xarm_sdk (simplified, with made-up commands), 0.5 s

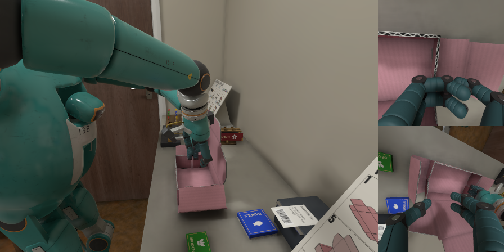R 494 -166 167, 10 35 -93, -32 90 30, 36, tips 0 -27 145, 12 26 146, -12 26 146. L 497 52 27, 1 17 -98, 1 99 17, 0, tips 0 31 129, 12 23 92, -12 22 90. Base. Camera 430 -646 425, 8 94 -33, 100 -9 -2
right.set_servo_cartesian([494.0, -166.2, 166.8, 161.9, 11.8, -164.0])
right.set_gripper_position(243)
right.move_thumb(0.0, -27.1, 145.4)
right.move_index(11.5, 26.1, 146.5)
right.move_middle(-11.5, 26.0, 146.2)
left.set_servo_cartesian([496.8, 51.8, 26.7, 170.1, 0.7, 179.4])
left.set_gripper_position(0)
left.move_thumb(0.0, 31.1, 129.3)
left.move_index(11.5, 23.2, 92.2)
left.move_middle(-11.5, 22.5, 90.1)
base.move(0.0, 0.0, 0.0)

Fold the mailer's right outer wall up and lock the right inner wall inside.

right.set_servo_cartesian([516.0, -223.3, 167.4, 151.1, 10.3, -179.3])
right.move_thumb(0.0, -27.2, 145.3)
right.move_index(11.5, 25.7, 146.4)
right.move_middle(-11.5, 25.8, 146.2)
left.set_servo_cartesian([491.9, 53.8, 15.7, 169.3, 0.6, 179.1])
left.move_thumb(0.0, 30.8, 129.7)
left.move_index(11.5, 21.3, 96.8)
left.move_middle(-11.5, 21.2, 93.9)
base.move(0.0, -0.1, 0.0)
